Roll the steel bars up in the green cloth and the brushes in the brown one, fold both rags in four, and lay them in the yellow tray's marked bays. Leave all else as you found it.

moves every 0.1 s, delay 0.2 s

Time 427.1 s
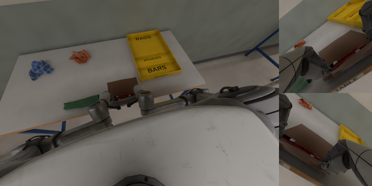C564 R494655321496600500475499597000t519553633i527561637m506555631r489546562e587626304 L451655310503600502524501403000t519448633i529444636m505444633r489454562e382621238

R498501511487500497500t504534479i494474488e492495513 L497501510487500497500t505464478
R498502510487500497500t505535478m500489494e493496513 L497502510487500497500t505463477i490525488m503510494
R498502509488500497500t504535478e492496512 L498502510487500497500t505463477r500499499
R498503509488500497500t504534478e493495510 L498503509488500497500t505463477
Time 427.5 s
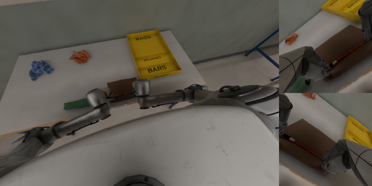C564 R493656325501598480476519595000t519554632i527561637m504553631r489547561e584624309 L450655313508598482524481405000t519448633i528443636m502447631r489454561e382619246

R499503507491500498500t504534479r500500499e494496508 L498503506491499497500t505463477i490526487
R499502504494500499500t504534478 L499501504494499498500t505463477
R500501501497500499500t504534479 L500500502497500499500t505463477
Rt504534479 Lt505464477
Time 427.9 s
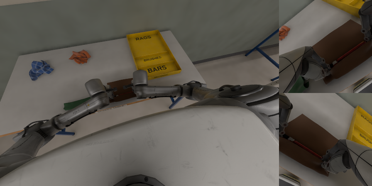C564 R492657327504594467476533591000t519555632i528561637m505553631r489547560e582623311 L449657316512594469523466409000t519447633i528443637m503447631r489453560e382617251

Rt504534478i492473487 Lt505464477
Rt504534478 Lt505464477
Rt504534478 Lt505464477
Rt504534478 Lt505464477
